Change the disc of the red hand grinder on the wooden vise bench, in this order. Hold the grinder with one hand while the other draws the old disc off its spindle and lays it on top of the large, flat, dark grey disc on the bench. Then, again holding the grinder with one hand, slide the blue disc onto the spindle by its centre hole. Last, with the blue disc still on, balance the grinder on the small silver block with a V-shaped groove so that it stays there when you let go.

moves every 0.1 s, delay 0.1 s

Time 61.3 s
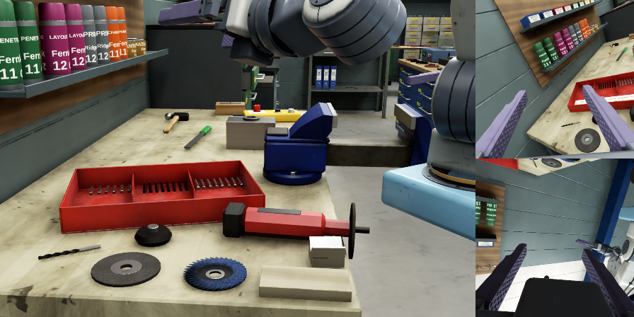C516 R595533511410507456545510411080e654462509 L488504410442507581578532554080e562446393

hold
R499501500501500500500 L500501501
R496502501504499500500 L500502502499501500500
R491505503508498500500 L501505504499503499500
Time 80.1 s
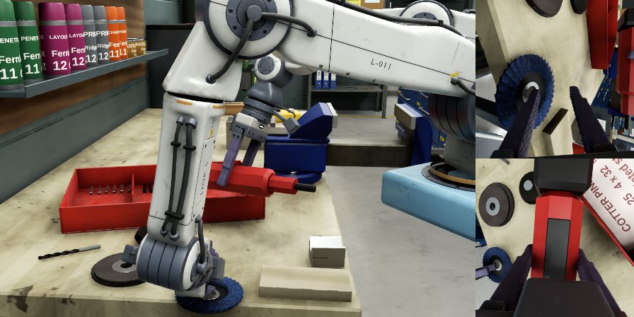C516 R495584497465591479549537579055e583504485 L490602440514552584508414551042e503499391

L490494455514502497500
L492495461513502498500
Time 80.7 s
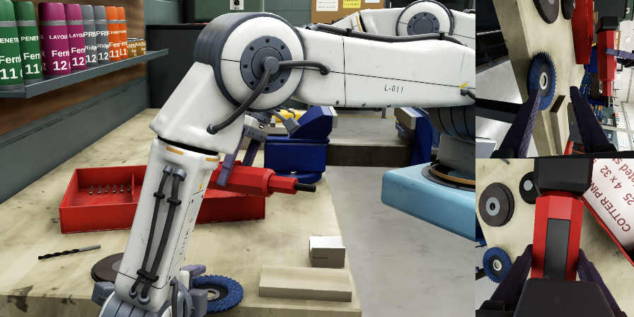C516 R495584497465591479549537579055e583504485 L486600424517535592506406534042e504511377

hold
hold
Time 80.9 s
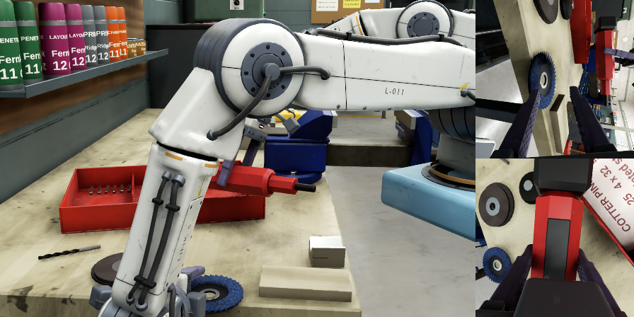C516 R495584497465591479549537579055e583504485 L486600423518534592506406533042e504512377

L500500500
L500501500501500500500
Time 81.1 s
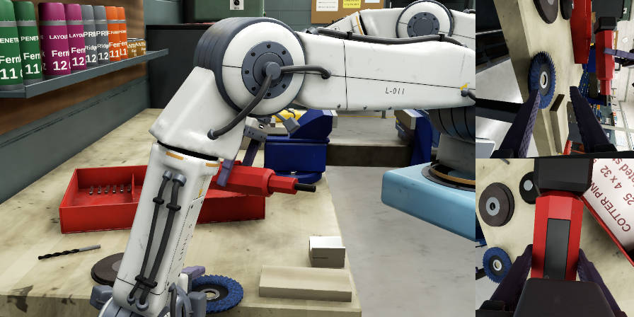C516 R495584497465591479549537579055e583504485 L486599423517534592506406534042e504512377

L500504499503501499500
L500509498507501498500
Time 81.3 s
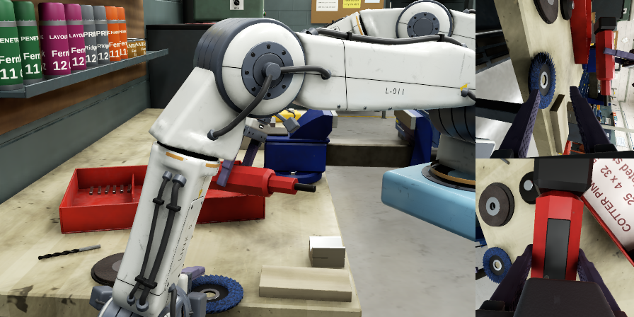C516 R495584497465591479549537579055e583504485 L486600423517534593506406533042e504512377

L499515495513502497500
L499520494517502497500
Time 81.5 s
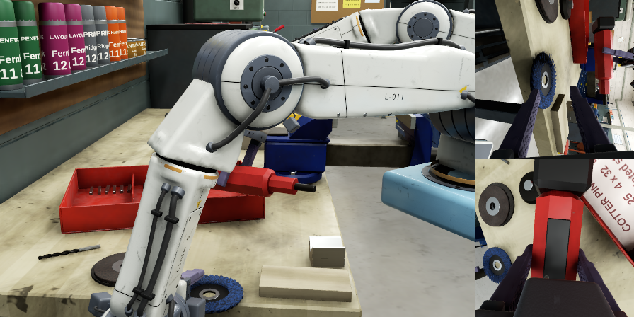C516 R495584497465591479549537579055e583504485 L486601423519530594505405530042e504515376

L499523493519502497500
L501520498517502497500
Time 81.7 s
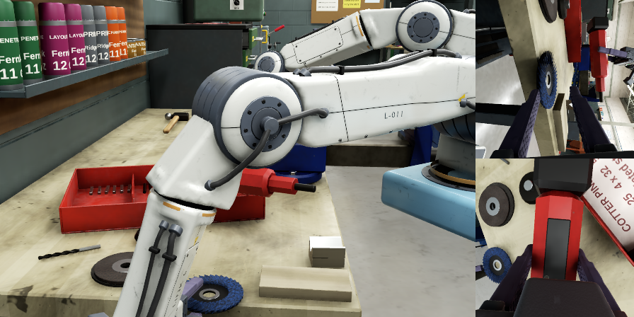C516 R495584497465591479549537579055e583504485 L485605422520520596504402520042e504524375

L503515508512501498500
L505509516507500498500
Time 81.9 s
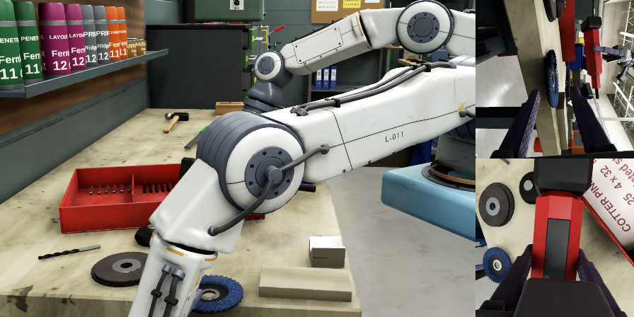C516 R495584497465591479549537579055e583504485 L485608421522511597502401510042e505535375

L506504520
L505502516
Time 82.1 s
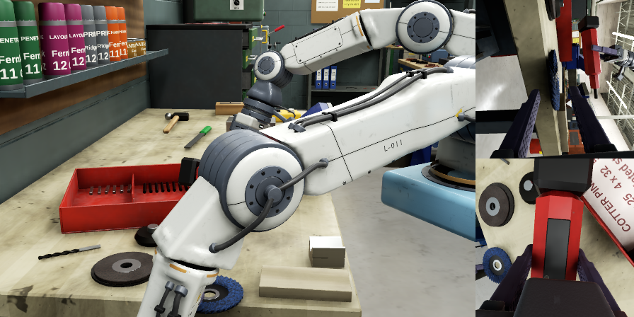C516 R495584497465591479549537579055e583504485 L486609424522507597501400507042e505541376

L503500510
L501500504
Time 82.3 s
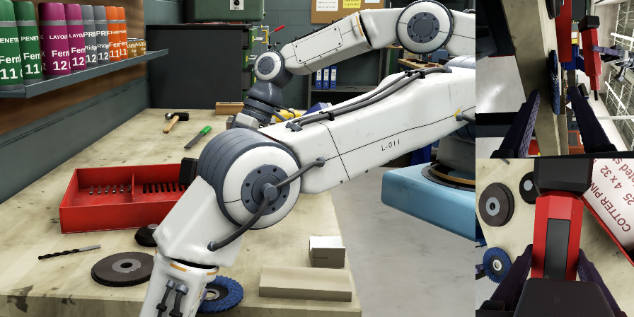C516 R495584497465591479549537579055e583504485 L487610427522506597501400506042e504541377

hold
L500500500500500501460
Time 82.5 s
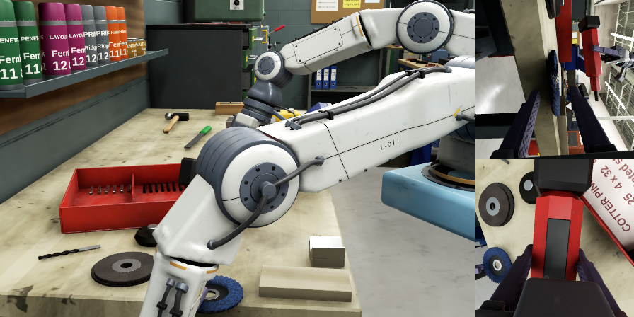C516 R495584497465591479549537579055e583504485 L487610427522506597501400506042e504540378

L500500500500500501460
L500500500500500500460
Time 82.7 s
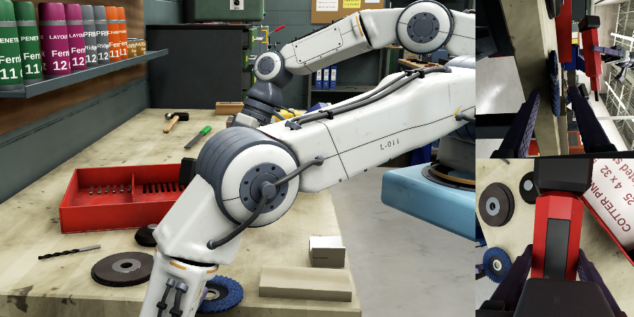C516 R495584497465591479549537579055e583504485 L487610427522506597501400506028e504540378

L501499500500500500487
hold
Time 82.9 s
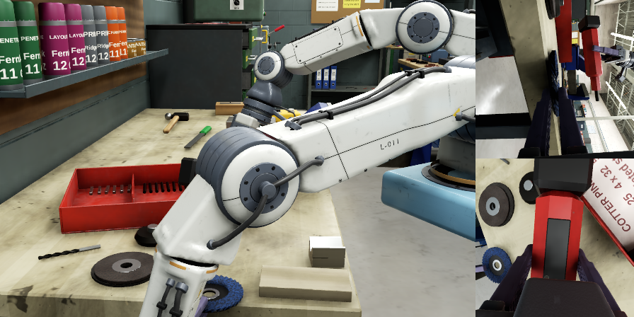C516 R495584497465591479549537579055e583504485 L487610427522506597501400506009e504540378

hold
L500497500500501501500
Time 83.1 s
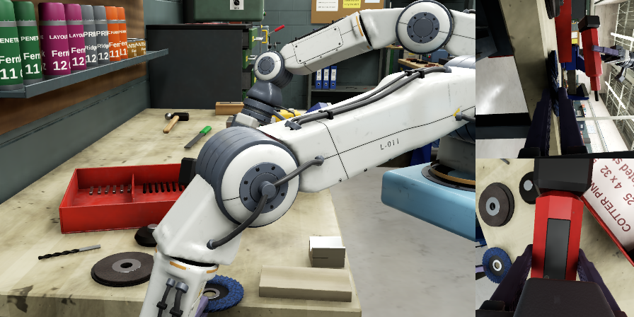C516 R495584497465591479549537579055e583504485 L487610428522506597501400506009e504540378

L501491500500501502500
L503479501500502504500
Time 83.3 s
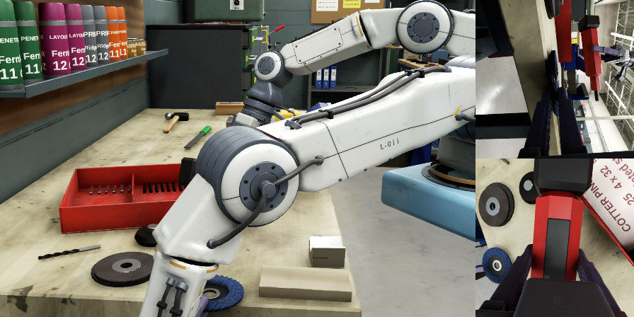C516 R495584497465591479549537579055e583504485 L487609428522506597502400506009e504540378

L507464502501504507500
L512456505502506511500
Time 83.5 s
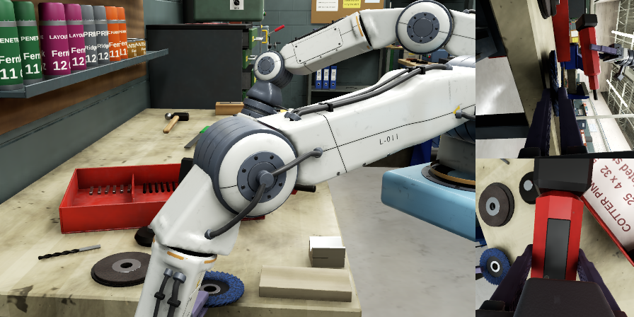C516 R495584497465591479549537579055e583504485 L487606428522507597504400506008e503537378

L518457507502509516500
L523465510502511519500
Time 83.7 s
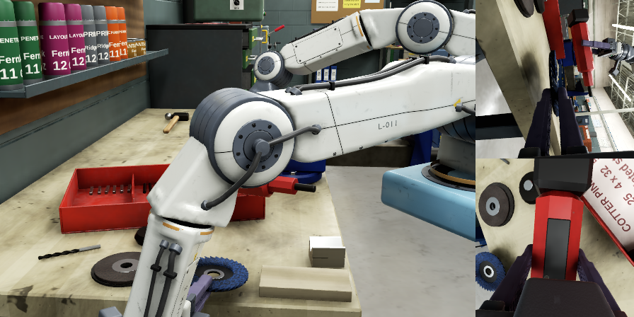C516 R495584497465591479549537579055e583504485 L489599429525508596510401505008e502530378

L526474511502512521500
L527480511503512522500
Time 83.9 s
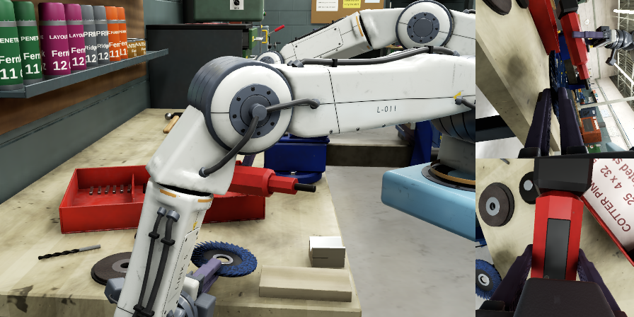C516 R495584497465591479549537579055e583504485 L493594430530510595522402504008e502522380

L528483511503512522500
L528483511503511522500
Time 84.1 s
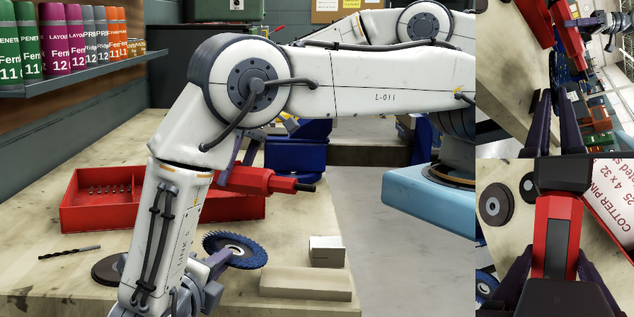C516 R495584497465591479549537579055e583504485 L497590432535513593534406501008e502516382

L527483512503511521500
L527484512502512522500
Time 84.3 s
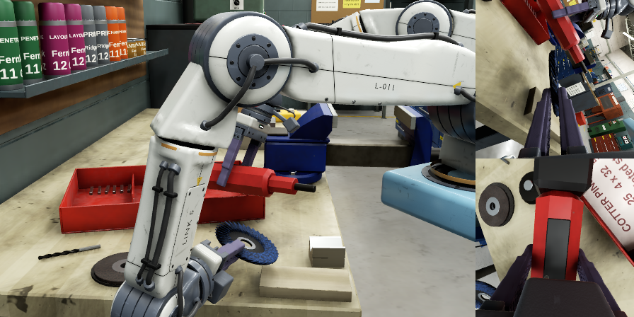C516 R495584497465591479549537579055e583504485 L502588434539516591545411497008e502510384

L527484511502512522500
L527484511502512522500
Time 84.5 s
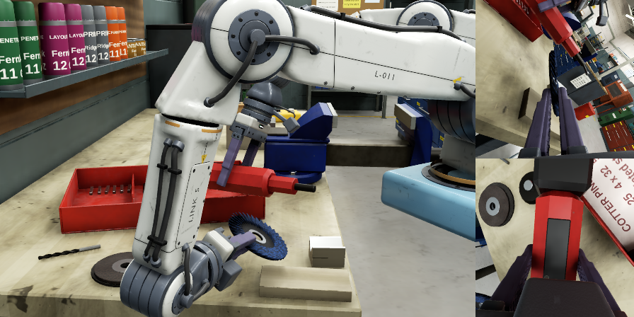C516 R495584497465591479549537579055e583504485 L506585436542520588555417493008e502505386

L527484511503512521500
L527484511503512521500
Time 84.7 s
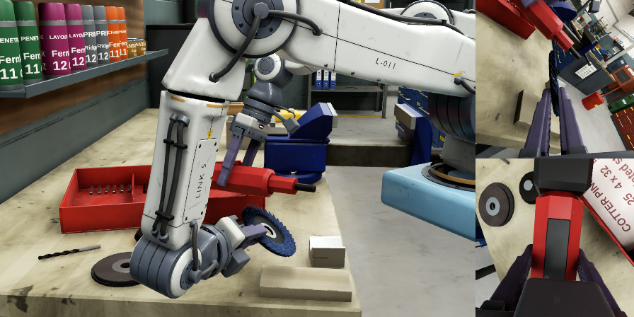C516 R495584497465591479549537579055e583504485 L510583438545525586564424488008e503499389

L526484511503511521500
L526484511502511522500
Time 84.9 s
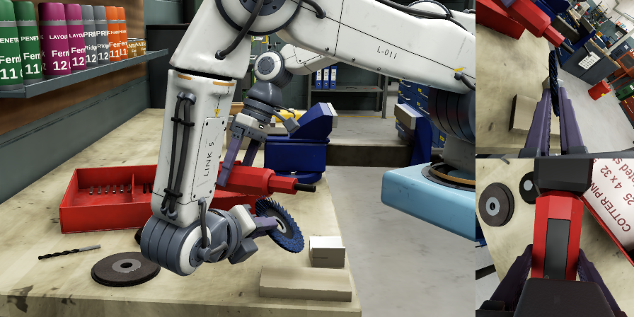C516 R495584497465591479549537579055e583504485 L514580440547529583572433483008e505493391

L526484511502511522500
L526484512502512522500
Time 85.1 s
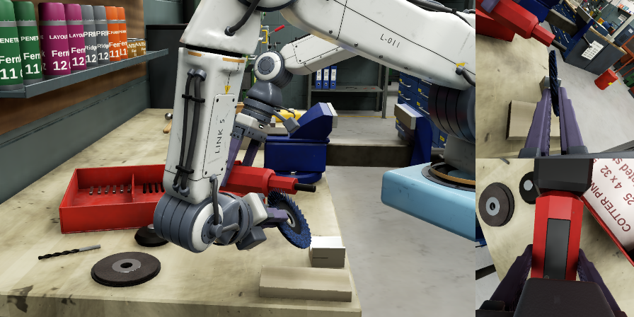C516 R495584497465591479549537579055e583504485 L518578442548535580579442478008e507487394

L526484512503512521500
L525485513503512521500
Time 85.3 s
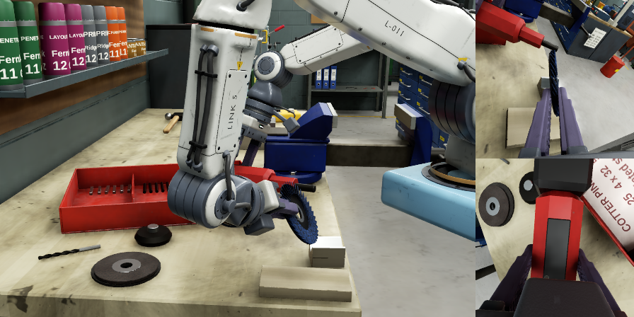C516 R495584497465591479549537579055e583504485 L523575444549540578583453472008e510481397

L525486515503511521500
L525488521502511521500
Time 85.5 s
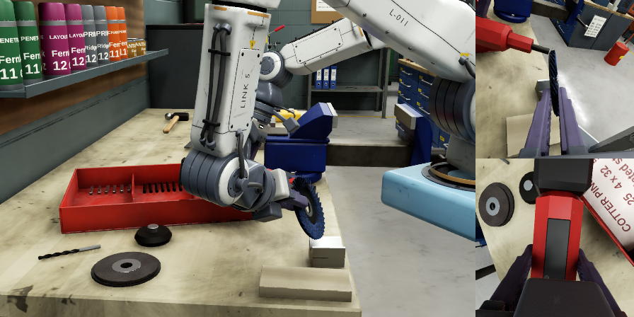C516 R495584497465591479549537579055e583504485 L527573446549545575586463466008e514475400

L526492530502511522500
L525496538502511521500
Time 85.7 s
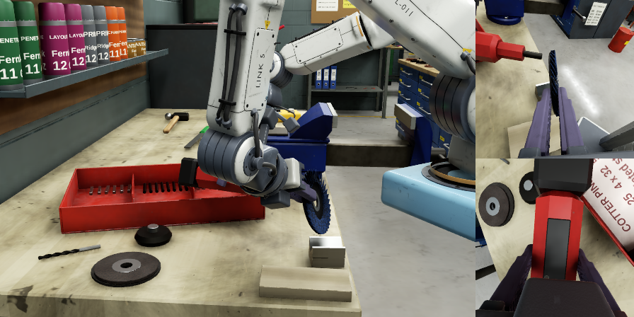C516 R495584497465591479549537579055e583504485 L530571449548550572588474460008e518470403

L523500543502510519500
L515501539502508514500
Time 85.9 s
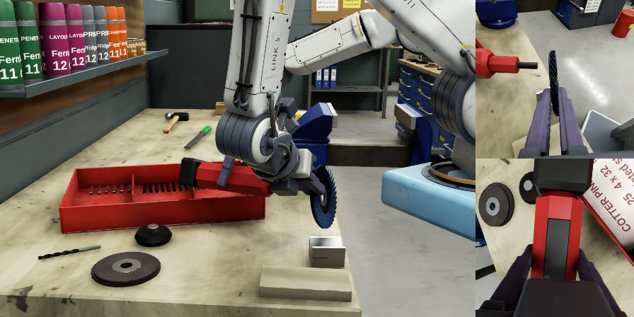C516 R495584497465591479549537579055e583504485 L534571456546555570588485454008e522465409

L505501531
L498501520501502504500
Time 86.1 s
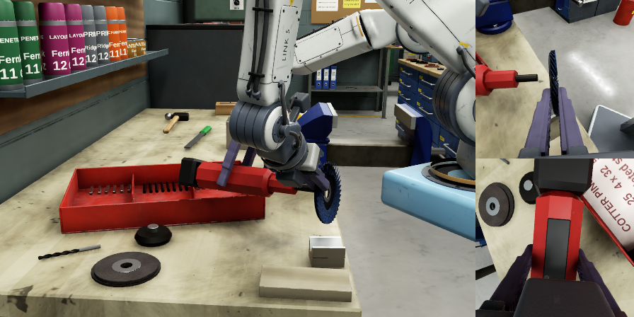C516 R495584497465591479549537579055e583504485 L537571462544558568586493450008e525463415

L496500510
hold
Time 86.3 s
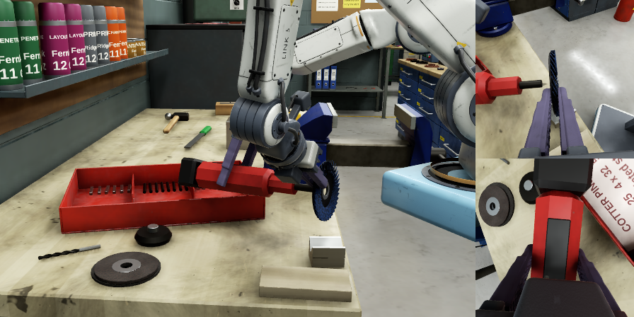C516 R495584497465591479549537579055e583504485 L536572466544559568586494449008e526463419

L499499501
hold
hold
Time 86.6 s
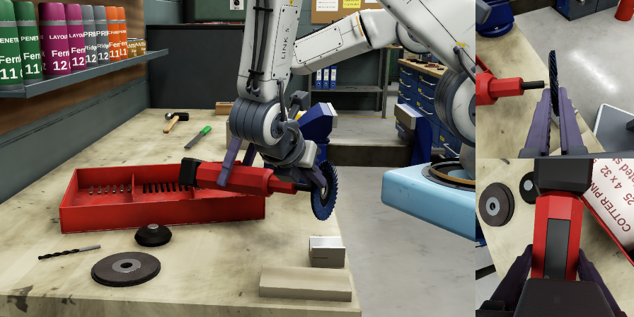C516 R495584497465591479549537579055e583504485 L536572466544559568586495449008e526463419

L496500502
L493501503
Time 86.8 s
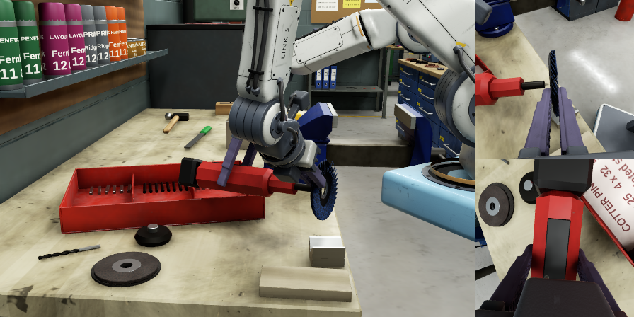C516 R495584497465591479549537579055e583504485 L536571466544559568586495449008e526463419

L490501505
L489501506
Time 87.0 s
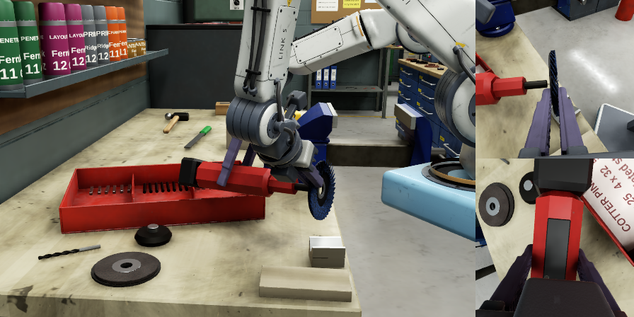C516 R495584497465591479549537579055e583504485 L534572467544559568586495449008e525463420

L489500507
L489500507
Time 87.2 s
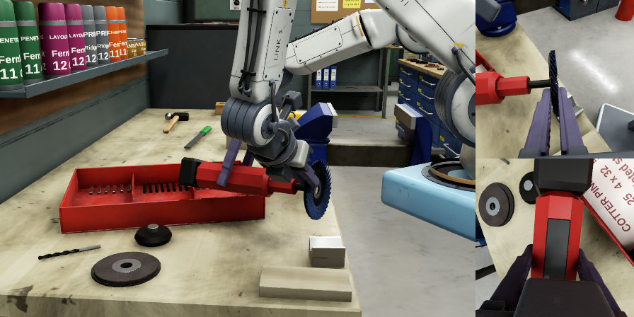C516 R495584497465591479549537579055e583504485 L533572468544559568586495449008e525464420

L486501508
L484502510
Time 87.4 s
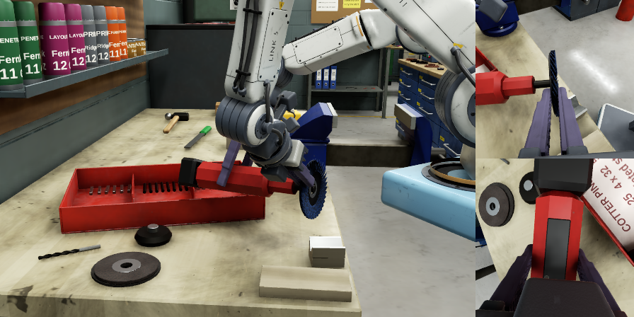C516 R495584497465591479549537579055e583504485 L531572469544559568586494449008e524464421

L483502510
L485502509
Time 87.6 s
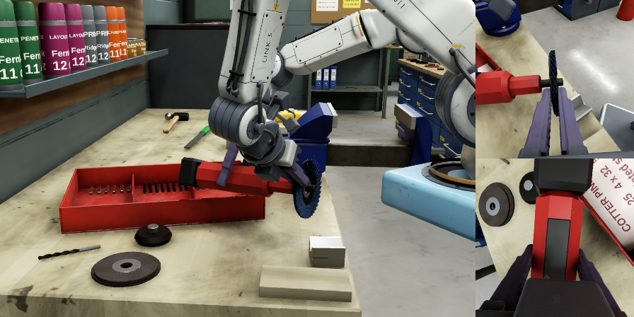C516 R495584497465591479549537579055e583504485 L528572471544559568586494449008e524465422

L490501506
hold
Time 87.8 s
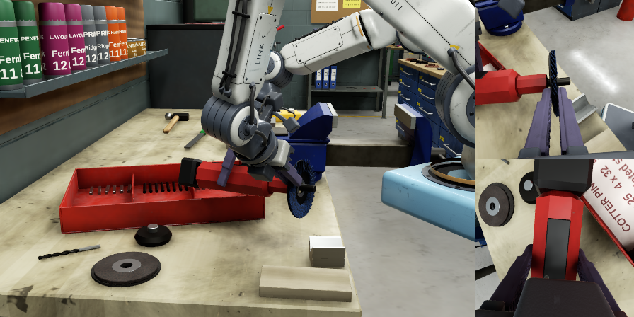C516 R495584497465591479549537579055e583504485 L525573472544559568586494449008e523466423

hold
L500499500
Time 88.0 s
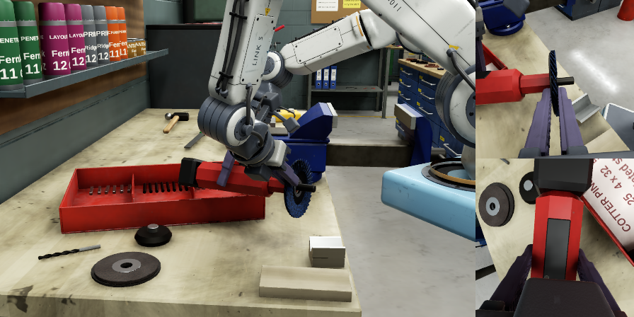C516 R495584497465591479549537579055e583504485 L525573473544559568586495449008e522467423

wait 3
L500500500500500500523
hold
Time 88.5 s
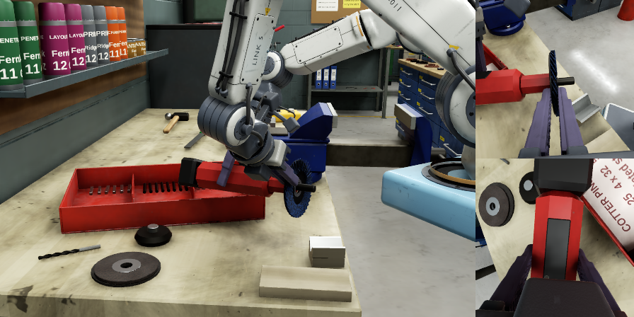C516 R495584497465591479549537579055e583504485 L525573473544559568586495449008e522467423

hold
hold
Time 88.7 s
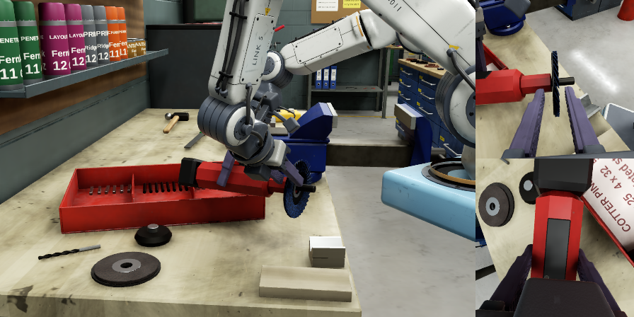C516 R495584497465591480549537579055e583504485 L524573473544559568586495449031e522467423

L500499499
L498496496
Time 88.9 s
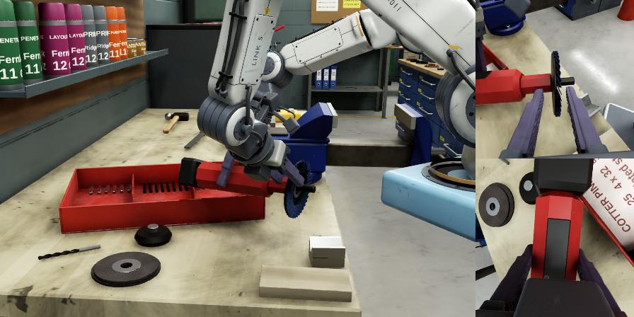C516 R495584497465591480549537579055e583504485 L524573473544559568586495449031e522467423

L495492491
L489484482
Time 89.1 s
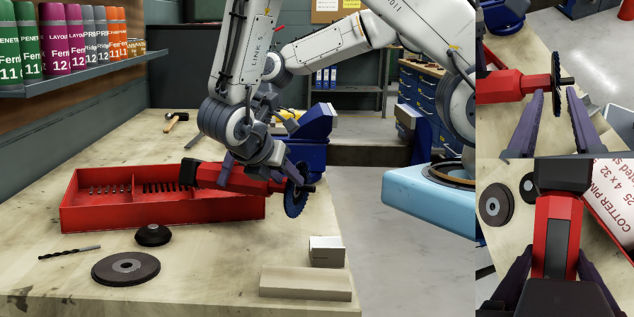C516 R495584497465591480549537579055e583504485 L524573473544559568586494449031e522467423

R501496499 L484477474
R504496497501499500500 L480472468
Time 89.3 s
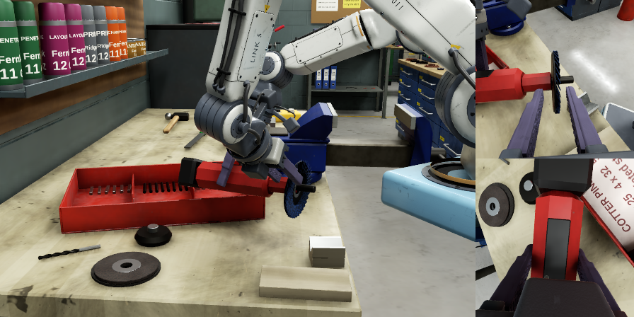C516 R495584497465591480549537579055e583504485 L523571471544559568586494449031e523466421

R509496494502498500500 L479472467
R518497489504494500500 L482476472
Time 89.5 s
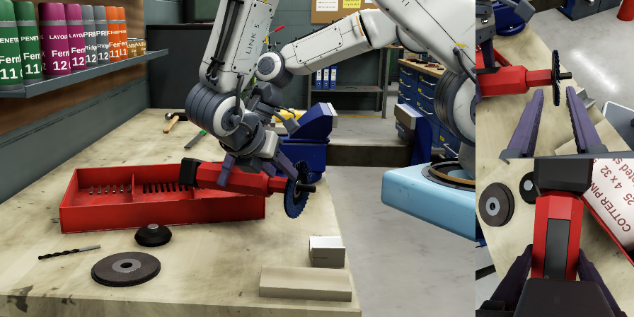C516 R495584497465591480549537579055e584504485 L520567466544559568586495449031e525463417

R527497483506491499500 L488483479
R540499475509487498500 L494490488
